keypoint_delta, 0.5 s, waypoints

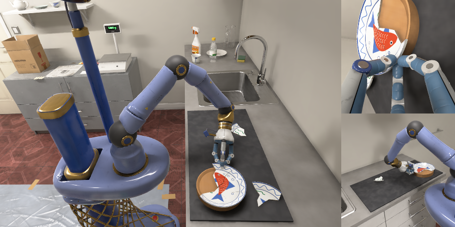R 170 716 621, -19 61 -77, 17 79 59, 2, tips 0 -12 146, 7 4 145, -7 3 145. Base. Camera 767, -4 57 82, 100 7 0

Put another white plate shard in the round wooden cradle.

R500500500499493496502507505t500495500i505503500m495503500 B500499500
